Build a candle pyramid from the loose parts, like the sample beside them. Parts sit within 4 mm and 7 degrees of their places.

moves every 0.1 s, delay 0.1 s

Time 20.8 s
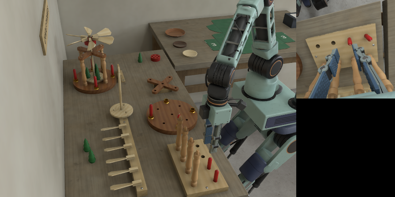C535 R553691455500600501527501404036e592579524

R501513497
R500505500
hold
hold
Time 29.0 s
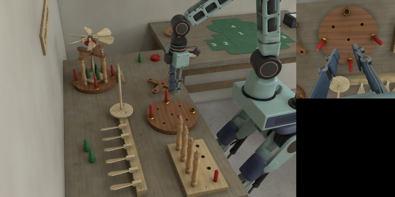C535 R527684534496600499542501409036e605571547

R521504439498487503500
R521504438497487502500
R520504439497487502500
R520504439497487502500
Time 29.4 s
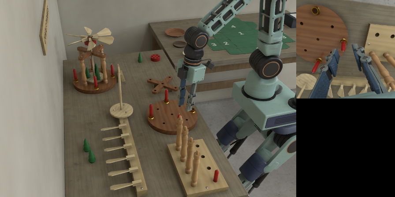C535 R536686507492600495558501419036e609571544

R520503438497487502500
R520503440497487502500
R521504439496487502500
R520504439496488502500
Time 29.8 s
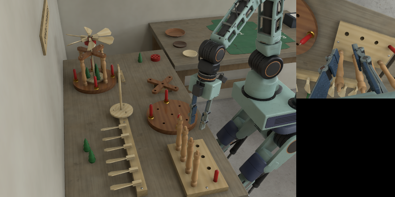C535 R545687480490599490573501432036e606572539

R521504438497489502500
R520506440497490502500
R518509446497491501500
R513514462498494500500
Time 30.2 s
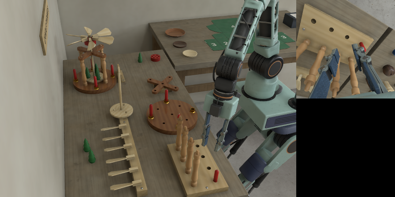C535 R555689454489598485584501445036e598575530

R507517478498496500500
R503511491
hold
R500500500
